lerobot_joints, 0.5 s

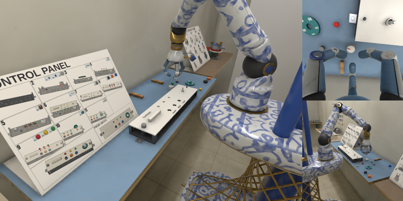R joints -41 36 -68 120 43 54 -117, 433 -85 77, 0 1 -100, 41 91 0, 31, tips 0 -23 132, 20 12 132, -20 11 132. Torso joints 527. Base. Camera 72 783 433, 44 -76 -48, -86 -51 3
{"j1.pos": -40.9, "j2.pos": 36.4, "j3.pos": -67.6, "j4.pos": 119.8, "j5.pos": 43.1, "j6.pos": 53.8, "j7.pos": -117.1, "grip.pos": 22, "thumb_x.pos": 0.0, "thumb_y.pos": -23.2, "thumb_z.pos": 132.3, "index_x.pos": 20.2, "index_y.pos": 12.0, "index_z.pos": 132.5, "middle_x.pos": -20.4, "middle_y.pos": 11.5, "middle_z.pos": 132.4, "t1.pos": 526.8, "forward.pos": 0.0, "left.pos": 0.0, "turn_left.pos": 0.0}

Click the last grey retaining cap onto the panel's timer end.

{"j1.pos": -16.2, "j2.pos": 44.2, "j3.pos": -57.4, "j4.pos": 108.9, "j5.pos": 46.9, "j6.pos": 53.9, "j7.pos": -138.6, "grip.pos": 22, "thumb_x.pos": 0.0, "thumb_y.pos": -22.9, "thumb_z.pos": 133.0, "index_x.pos": 19.7, "index_y.pos": 11.5, "index_z.pos": 132.6, "middle_x.pos": -19.8, "middle_y.pos": 10.7, "middle_z.pos": 132.6, "t1.pos": 526.0, "forward.pos": 0.1, "left.pos": 0.0, "turn_left.pos": 0.0}
